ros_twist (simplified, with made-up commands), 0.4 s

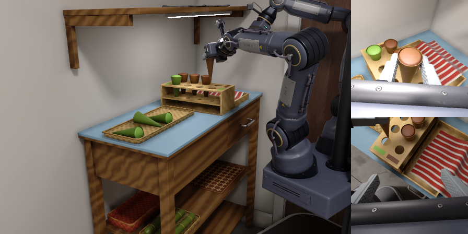R 413 42 251, 29 51 -81, 87 -49 0, 110. L 445 213 226, 89 -26 -38, -28 -96 0, 38. Base. Camera -595 1133 412, 78 -55 -30, -59 -81 -2

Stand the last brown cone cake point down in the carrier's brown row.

right_twist: {linear: {x: 0.001, y: 0.000, z: 0.000}, angular: {x: 0.00, y: 0.00, z: 0.00}}
right_gripper: {position: 0.110}
left_twist: {linear: {x: -0.005, y: -0.098, z: -0.011}, angular: {x: -0.03, y: -0.12, z: -0.25}}
left_gripper: {position: 0.037}
cmd_vel: {linear: {x: 0.000, y: 0.000}, angular: {z: 0.000}}
